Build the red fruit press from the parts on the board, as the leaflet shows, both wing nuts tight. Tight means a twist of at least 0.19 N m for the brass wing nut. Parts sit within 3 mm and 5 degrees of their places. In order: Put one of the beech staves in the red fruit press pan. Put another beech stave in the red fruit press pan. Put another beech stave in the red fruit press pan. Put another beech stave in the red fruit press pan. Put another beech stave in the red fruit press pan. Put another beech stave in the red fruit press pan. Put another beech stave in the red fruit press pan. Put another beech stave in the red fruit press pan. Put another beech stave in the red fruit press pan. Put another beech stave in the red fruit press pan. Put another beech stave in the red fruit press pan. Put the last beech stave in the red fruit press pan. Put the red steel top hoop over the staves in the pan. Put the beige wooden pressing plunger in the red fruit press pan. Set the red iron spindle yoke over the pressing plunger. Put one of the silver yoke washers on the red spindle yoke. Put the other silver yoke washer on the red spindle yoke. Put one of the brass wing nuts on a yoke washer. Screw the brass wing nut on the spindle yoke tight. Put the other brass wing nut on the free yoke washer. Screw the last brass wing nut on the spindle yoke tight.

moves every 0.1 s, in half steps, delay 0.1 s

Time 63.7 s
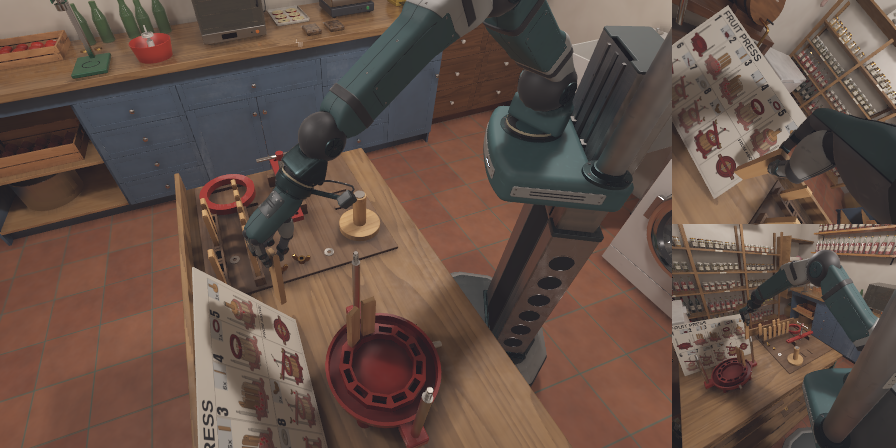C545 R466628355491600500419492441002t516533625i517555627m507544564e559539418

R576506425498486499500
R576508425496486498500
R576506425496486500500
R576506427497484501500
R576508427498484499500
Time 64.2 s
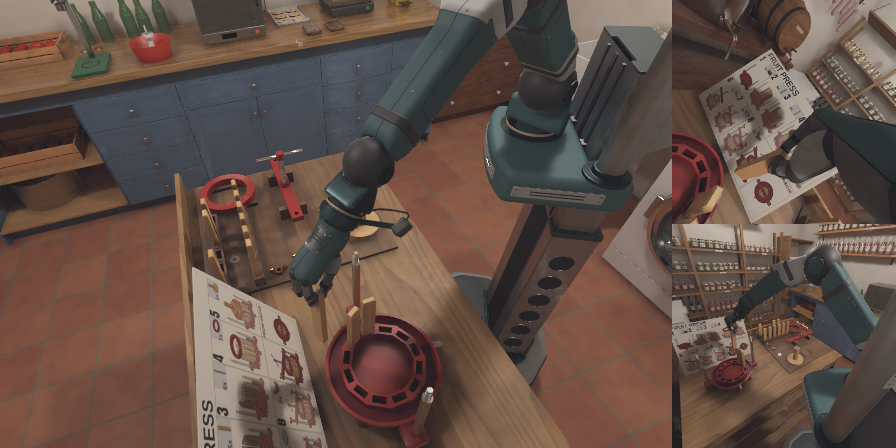C545 R487630336491600496428491431002t516533625i517555627m507544564e567536411

R566522436498488499500
R550544450498492499500
R531556467498494499500
R516554483
R507540495
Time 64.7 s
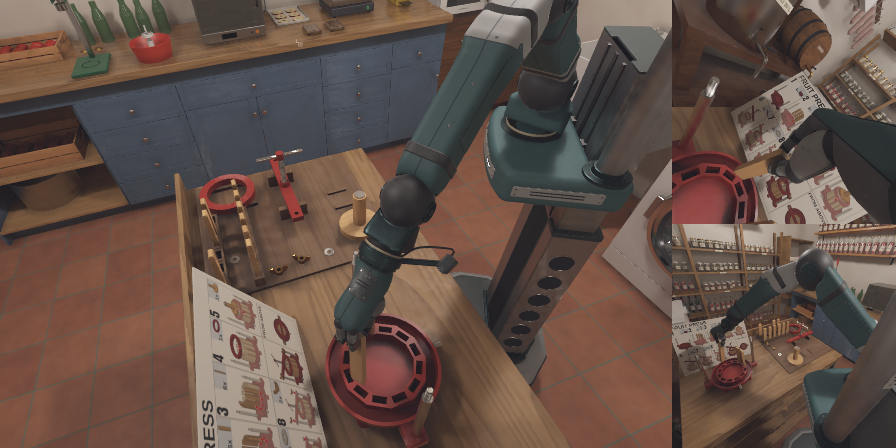C545 R501638321492600494436491424002t516533625i517555627m507544564e570540404

R503518499
hold
hold
hold
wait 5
R500506500
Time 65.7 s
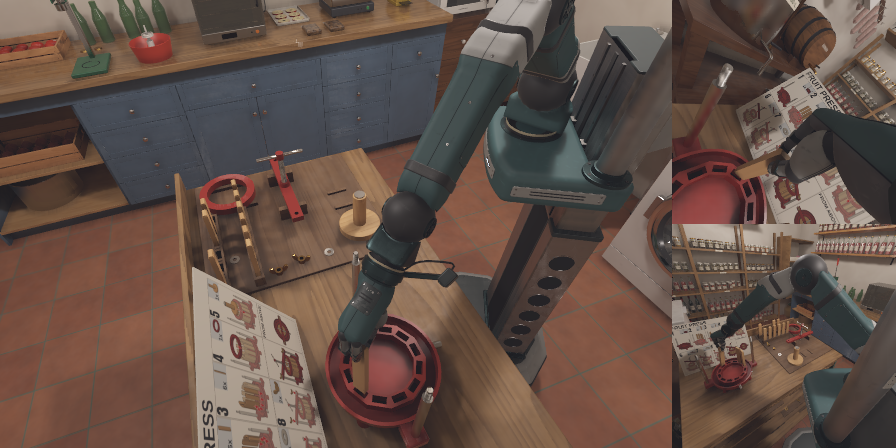C545 R502644320492600494436490424002t516533625i517555627m507544564e568542402

R500512500502498501500
R501512498
R501510498
R500512500
R499514497
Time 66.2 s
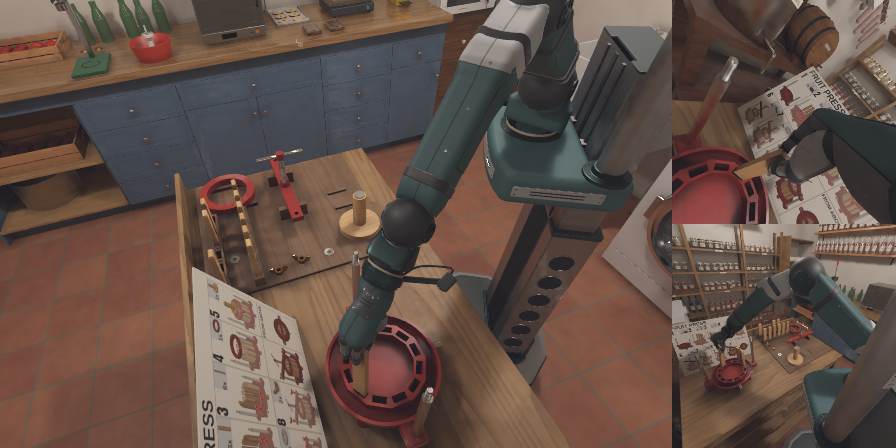C545 R502646320492600494437491423002t516533625i517555627m507544564e568544401

R501514489498500499500
R501514482
R500514484
R500514491
R499510497
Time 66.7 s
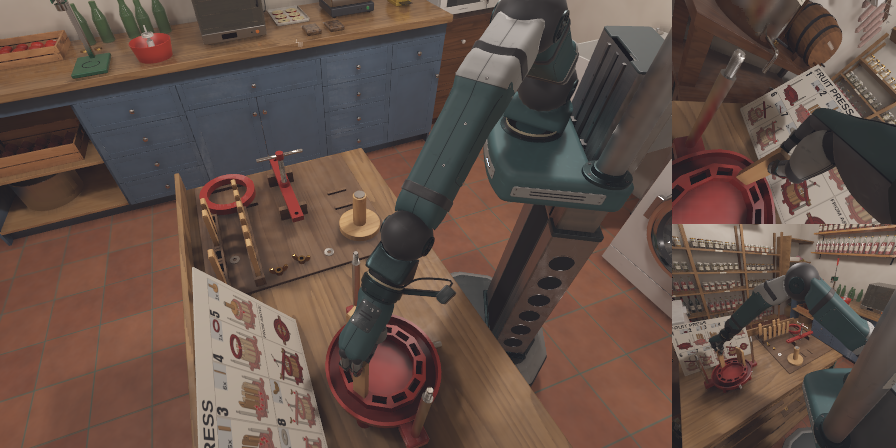C545 R502650317493600494437491423002t516533625i517556627m507544564e567547398

R500508500
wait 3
Rt500505499i500495499
Rt500501500i500499500
Rt500498500i500502500
Rt500495500i500504500
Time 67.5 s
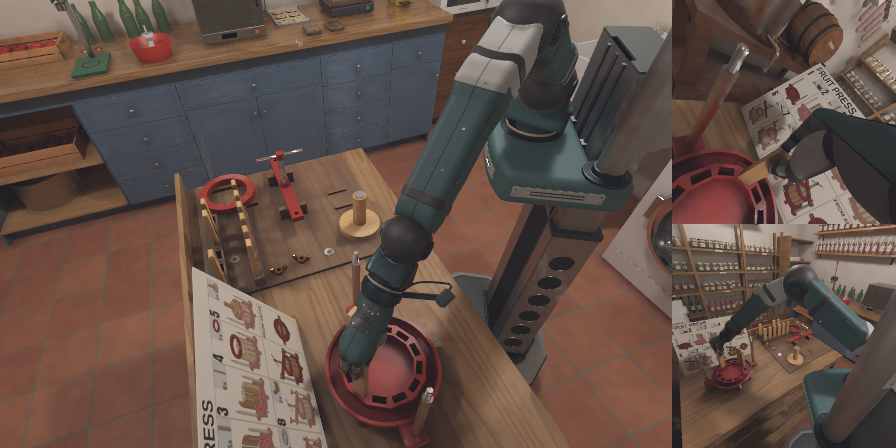C545 R502652316493600494437490423002t516533625i516557627m507544564e566548398

Rt500490499i499513498m500500503
Rt500483498i499522497m500500506
Rt500489499i499516498m500500506
Rt499497500i499508499
Ri500500501m500500504
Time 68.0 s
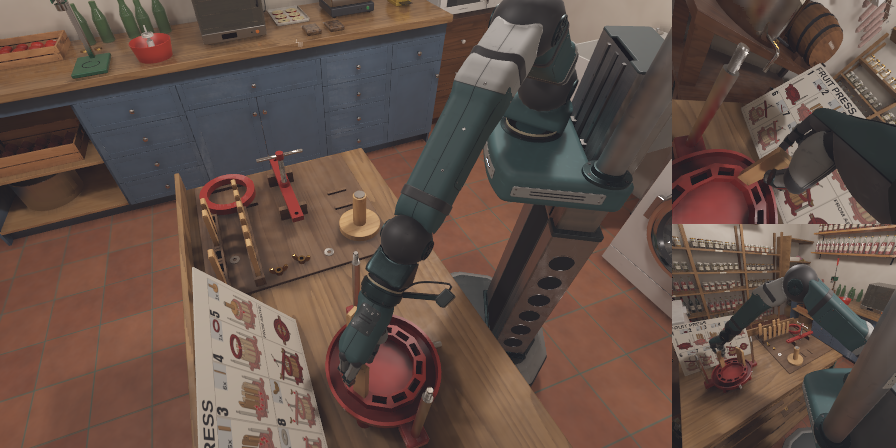C545 R502652316493600494437490423025t516518624i515573625m507544569e566548398

Ri500498500m500500504
Rt500502500
Ri500499500
hold
hold
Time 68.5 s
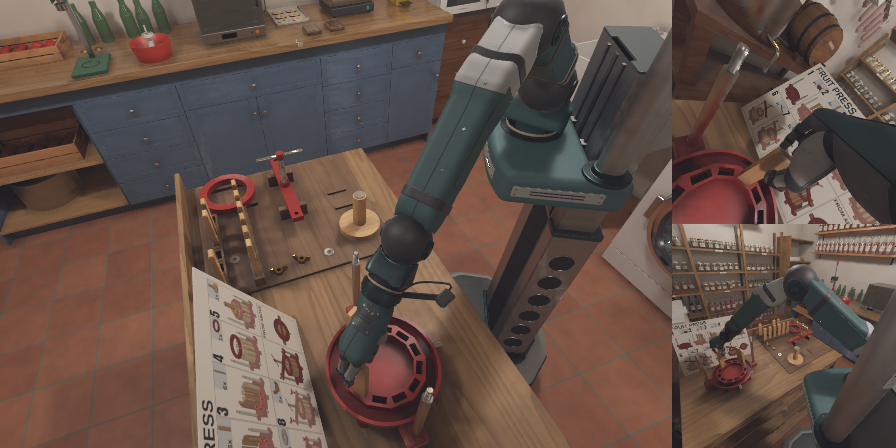C545 R502652316493600494437490423023t515521625i515573625m507544574e566548398

hold
R500470500
R497444505500502500500
R482446525500506500500
R464464546501510498500
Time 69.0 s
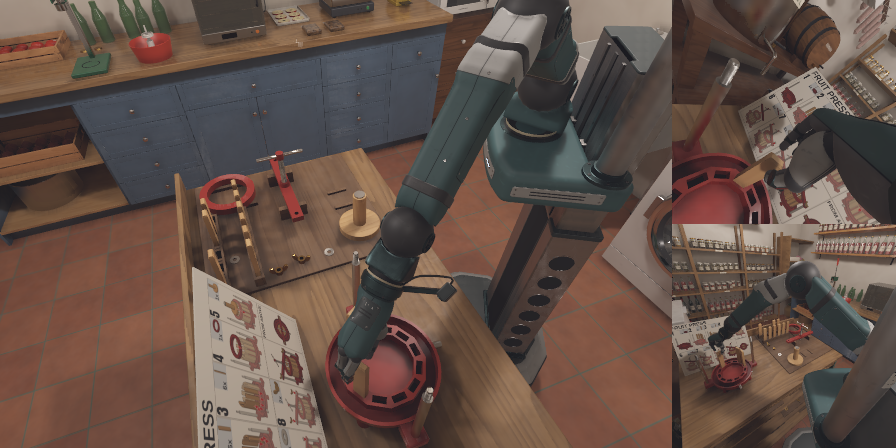C545 R502646317493600493437490423022t515521625i515573625m507544574e567545400

R445480564501514498500
R436490577501516498500
R432490584503518499500
R431492586504518497500
R429492585504518497500
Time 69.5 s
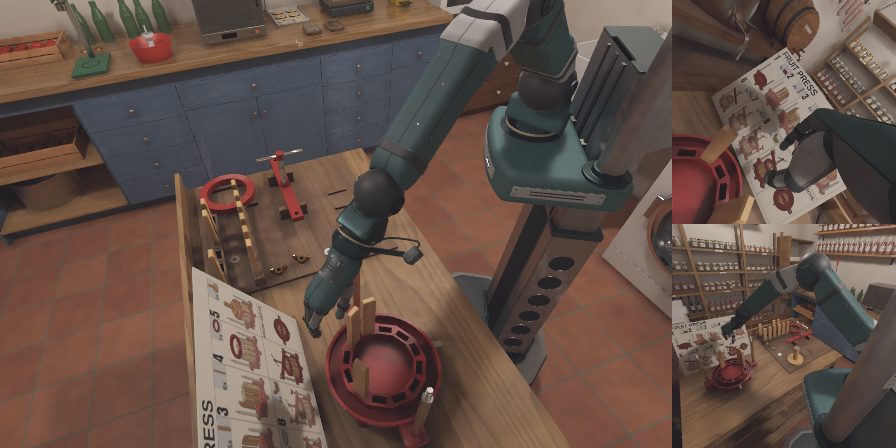C545 R488640334493600495427492432022t515521625i515573625m507544574e564541408

R429492585501518498500
R429492585501518498500
R428492584501518498500
R422496581503518499500
R420502577503516499500
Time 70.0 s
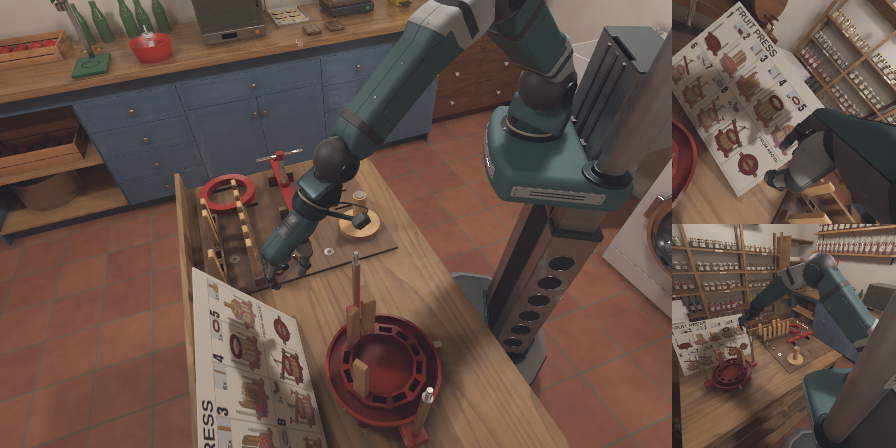C545 R469638356495600498416494446022t515521625i515573625m507544574e557541416

R416506571501516498500
R412510566501516498500
R409514560501514498500
R405518554501512498500
R405524546500512500500
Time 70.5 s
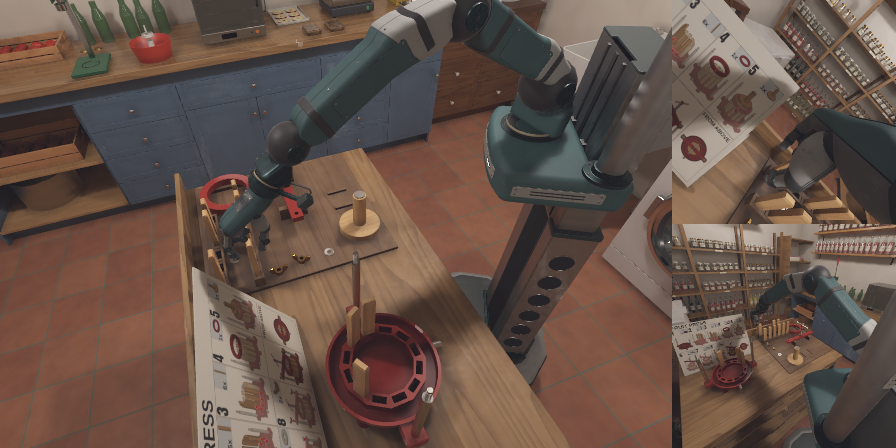C545 R447640374497600500409497459022t515521625i515573625m507544574e546551422

R407526538500510500500
R419522532500508500500
R437518525
R463510514501502503500
hold
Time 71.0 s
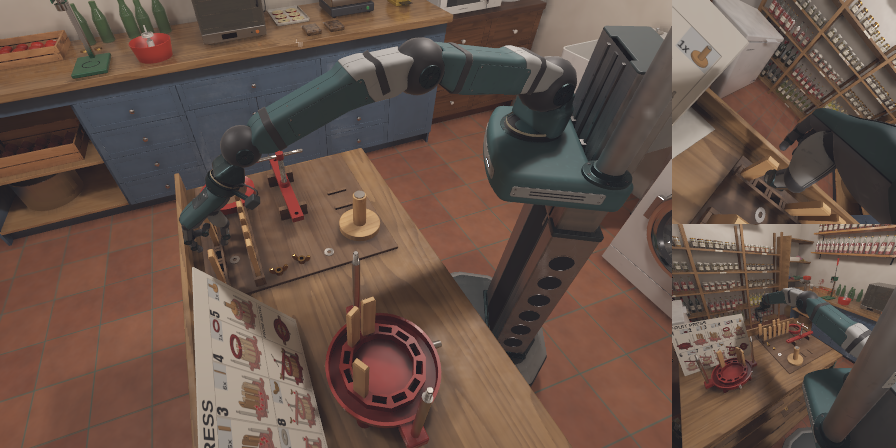C545 R424646383499600501406499466022t515521625i515573625m507544574e533576424

R499498502499500502500
R502500501
hold
R500504500
R500524500
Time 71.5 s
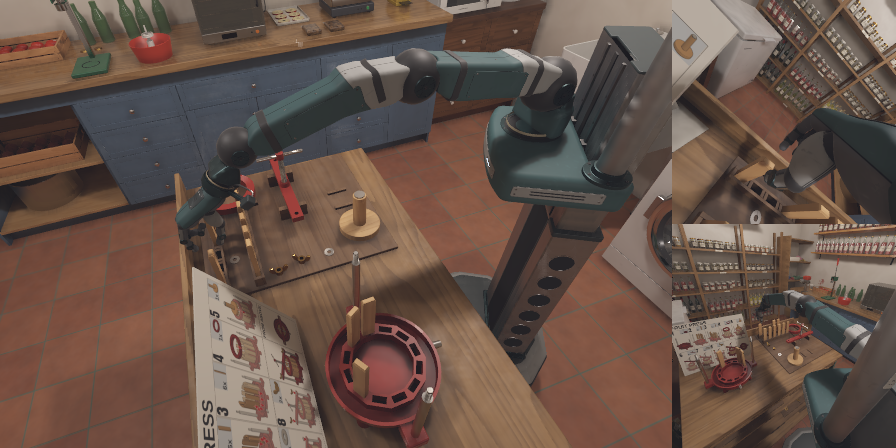C545 R423646384498600501406498467022t515521625i515573625m507544574e532578424

R500546500
R498552499
R499544497
R503526499
hold
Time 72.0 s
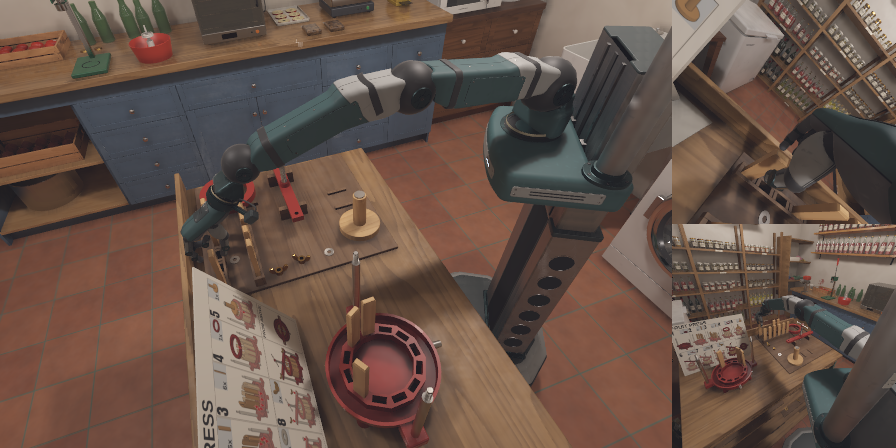C545 R422657384498600501406498467022t515521625i515573625m507544574e531584424

hold
hold
Rt500505500i500495500
hold
Rt500505500i500495500
Rt500505500i500495500
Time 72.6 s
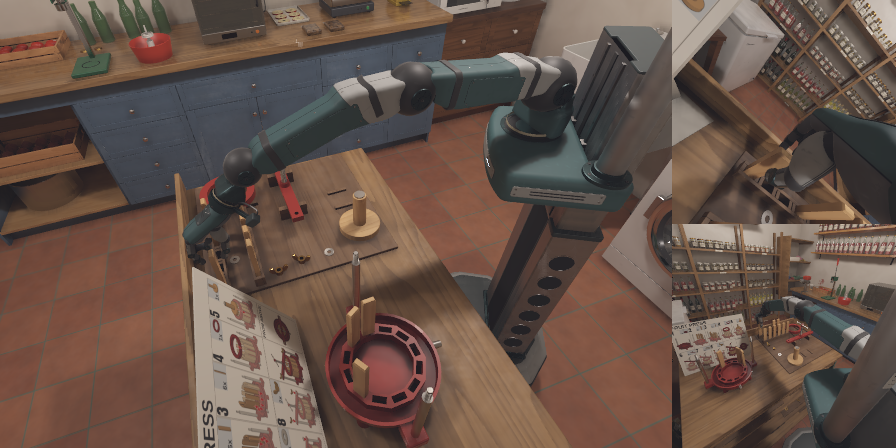C545 R423658384498600501406498467018t515524625i515569626m507544574e531584424

Rt500504500i500495500
Rt500505500i500495500
Rt500504500i500494500
Rt500504500i500494500
Rt500505500i501494500
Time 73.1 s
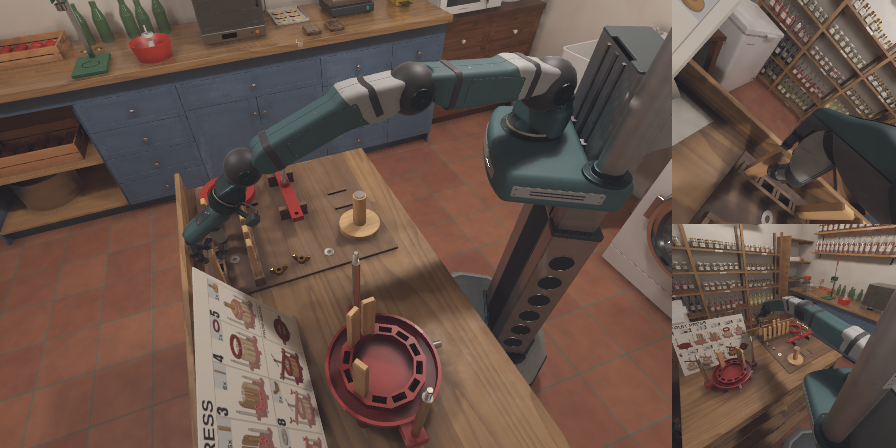C545 R423658384498600501406498467008t515531625i515562626m507544574e531584424

Rt500505500i501494500
Rt500505500i501494500
Rt500503498i500495498
Rt500506498i501493497m500500497
hold
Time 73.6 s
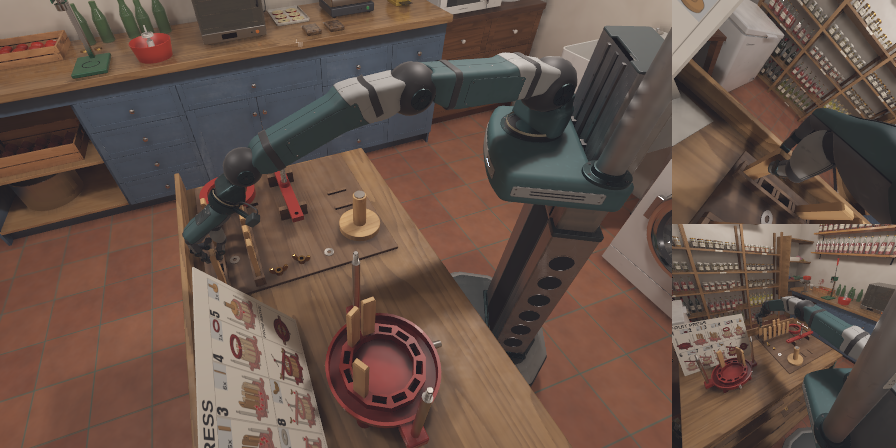C545 R423657384498600501406498467002t515534625i516557627m507544574e531584424

Rt500510498i501492498m500500497
Rt501509498m500500497
Rm500500497
hold
Rm500500497
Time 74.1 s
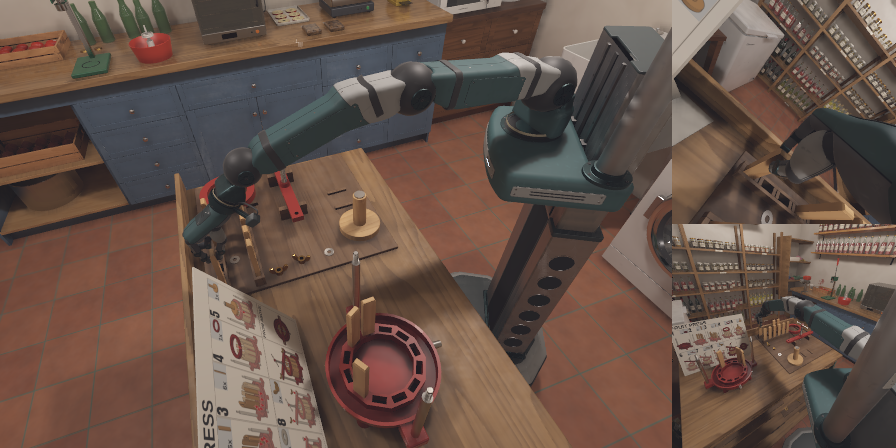C545 R423657384498600501406498467001t515535625i516557626m507544569e531584424

R500496500
R500472500
R503446499m500500497
R522436496499500497500
R544442490498500495500
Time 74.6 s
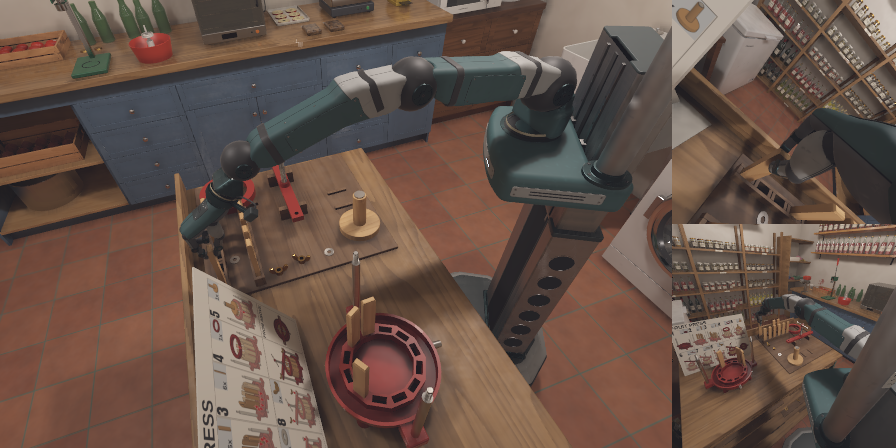C545 R423652384498600500406498467001t515534625i516557626m507544566e532580424

R569450482498500492500
R584460475498500492500
R588468463497500489500
R583474451497500485500
R574480438498500483500
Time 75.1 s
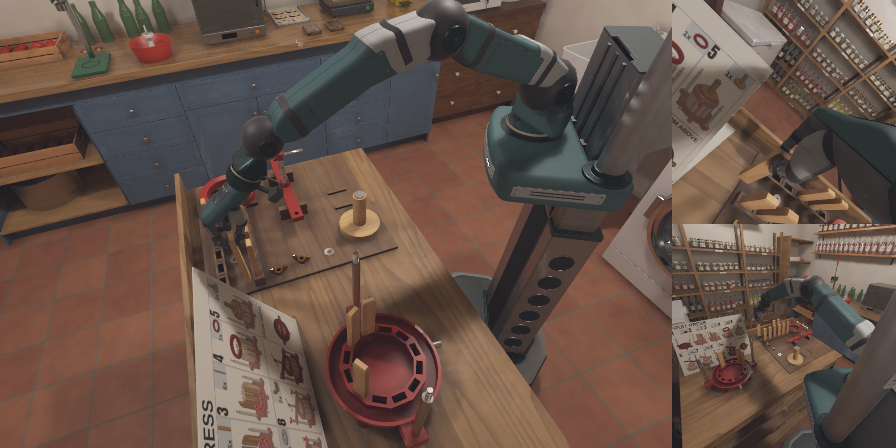C545 R441639378504600498406503467001t515534625i516557626m507544564e542556423

R570486429498500483500
R566490420498500483500
R560492414500500484500
R556494412500500484500
R555496411500500484500
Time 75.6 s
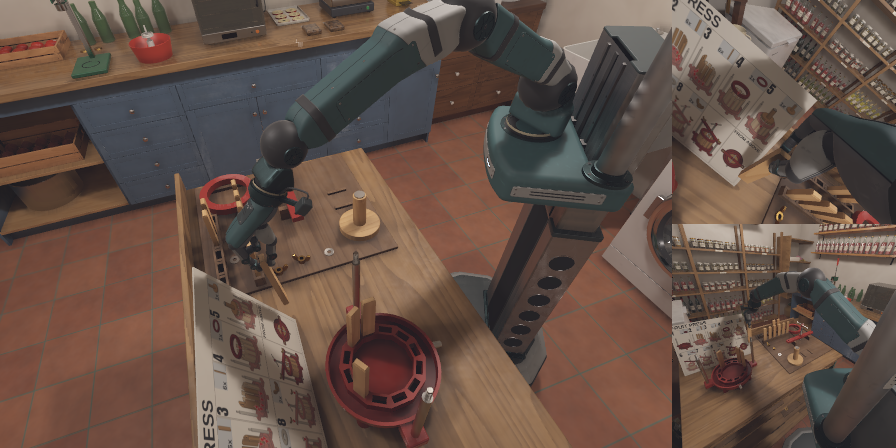C545 R460636359518598496407516467001t515534625i516557626m507544564e549551415

R555498411501500485500
R555498411501500485500
R555498411501502485500
R553502415503502486500
R548524433504500488500
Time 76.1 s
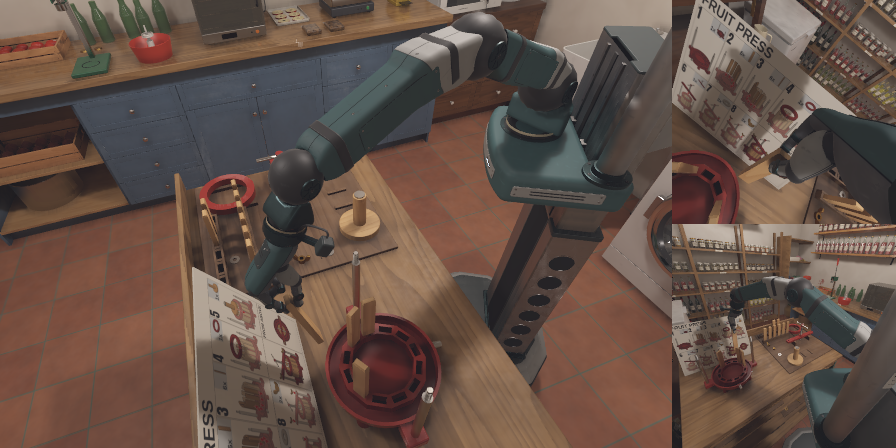C545 R475635335532595497410529467001t515534625i516557626m507544564e551559404

R541546454
R528552477499500497500
R518546492501498498500
R507526499
R502508501
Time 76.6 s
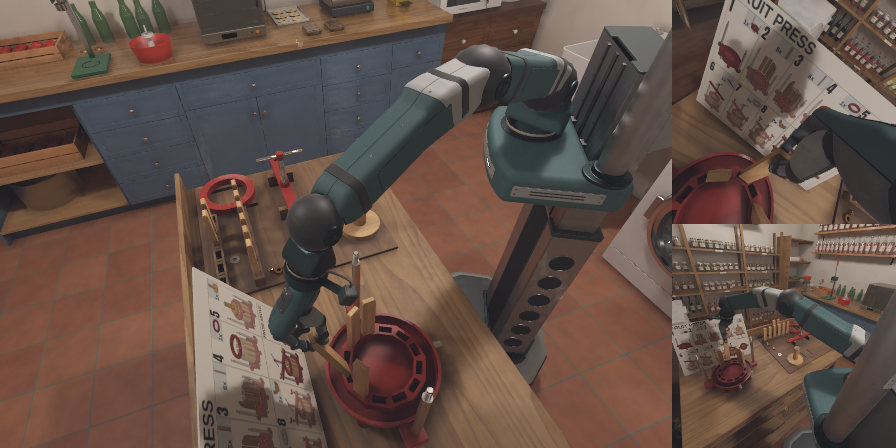C545 R484645324538593499412536467001t515534625i516557626m507544564e552568397

hold
hold
hold
hold
hold
hold
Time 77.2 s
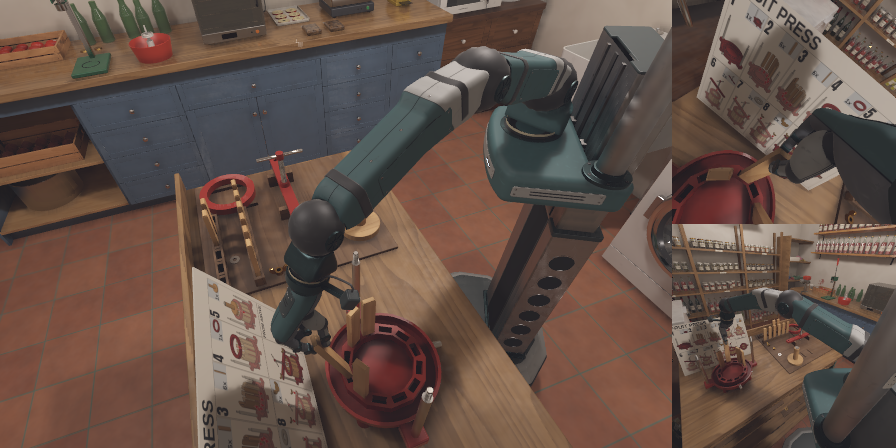C545 R484646324538592499413536467001t515534625i516557626m507544564e552568396

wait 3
R500506500498504499500
R498514499498508499500
R497514501498506499500
R499512502
Rt502508498i501491497
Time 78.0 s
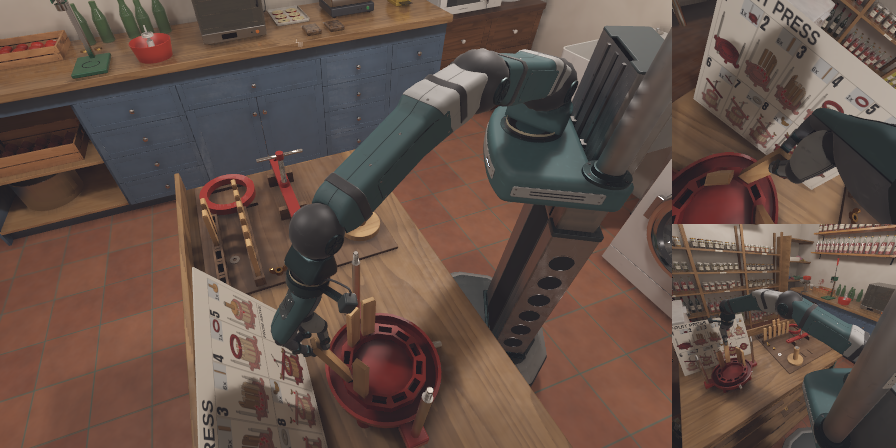C545 R484648324538592497412536470001t515534625i516557626m507544564e552569396

hold
R498500504
R496500507
R497500505
R499502502
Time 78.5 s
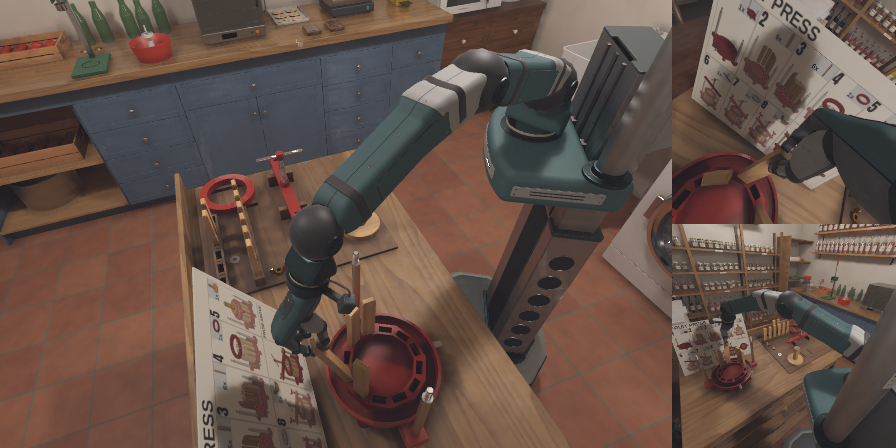C545 R484649325538592497411536470001t516534625i516556626m507544564e552569397

R502504501
R504506500
R515504506
R527500510
R535500503
